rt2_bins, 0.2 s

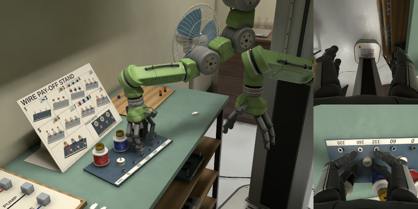R 506 -336 59, -2 15 -99, 99 11 0, 39, tips 18 -28 147, 18 27 147, -18 28 146, -18 -28 146. L 388 34 171, 0 0 -100, 0 -100 0, 126, tips 18 74 147, 18 -74 147, -18 -74 147, -18 74 147. Base. Camera 1255 439 748, -65 -61 -45, -67 74 -3

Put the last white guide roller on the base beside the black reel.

0 117 126 138 110 126 128 175 128 128 128 128 128 128 128 128 128 128 128 128 128 128 128 128 128 128 0 128 128 128 128 128 128 128 128 128 128 128 128 128 128 128
